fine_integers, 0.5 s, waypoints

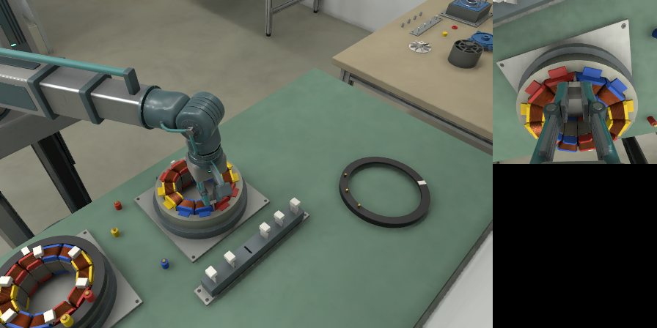R 624 283 107, 0 0 -100, -26 -97 0, 15. Base. Camera 1066 -15 767, -51 47 -73, 69 73 -1
62353,28251,10732,31133,-4075,3,1479,0,0,0

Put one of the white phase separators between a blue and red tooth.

62352,28265,10057,31135,-4015,23,2896,0,48,0
